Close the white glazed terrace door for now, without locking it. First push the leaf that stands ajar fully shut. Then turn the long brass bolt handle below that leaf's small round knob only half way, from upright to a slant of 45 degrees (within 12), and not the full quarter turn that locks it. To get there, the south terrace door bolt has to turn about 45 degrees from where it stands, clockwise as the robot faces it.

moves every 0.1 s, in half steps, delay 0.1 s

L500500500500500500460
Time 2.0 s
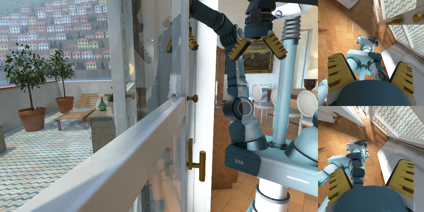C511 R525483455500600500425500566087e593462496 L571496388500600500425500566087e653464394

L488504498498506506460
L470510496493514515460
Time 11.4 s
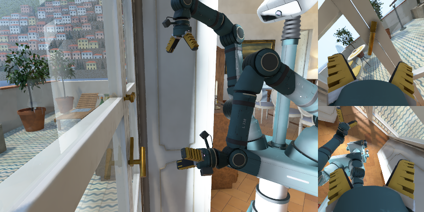C511 R525483455500600500425500566087e593462496 L516577397400500493495571571087e590499418

hold
hold
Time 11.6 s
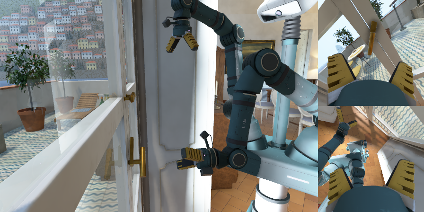C511 R525483455500600500425500566087e593462496 L516577397400500493495571571087e590499418

hold
hold
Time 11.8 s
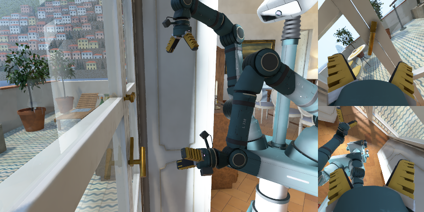C511 R525483455500600500425500566087e593462496 L516577397400500493495571571087e590499418

hold
hold
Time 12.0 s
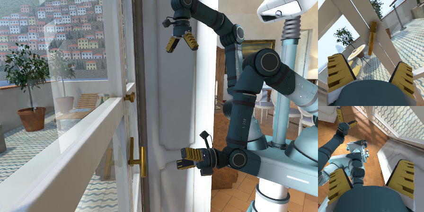C511 R525483455500600500425500566087e593462496 L516577397400500493495571571087e590499418

done
